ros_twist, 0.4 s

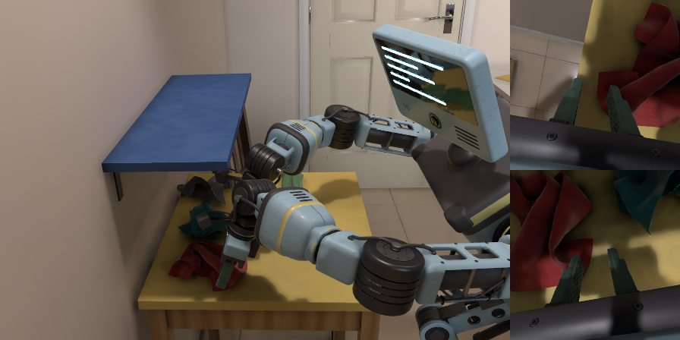R 699 -2 45, 37 1 -93, 0 -100 -1, 32. L 713 158 46, 37 0 -93, 0 -100 0, 33. Base. Camera 563 1013 715, 7 -90 -44, -100 -6 -5

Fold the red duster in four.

right_twist: {linear: {x: 0.008, y: 0.002, z: -0.009}, angular: {x: 0.00, y: 0.07, z: 0.00}}
right_gripper: {position: 0.032}
left_twist: {linear: {x: 0.007, y: -0.001, z: -0.009}, angular: {x: 0.00, y: 0.07, z: 0.00}}
left_gripper: {position: 0.033}
cmd_vel: {linear: {x: 0.000, y: 0.000}, angular: {z: 0.000}}
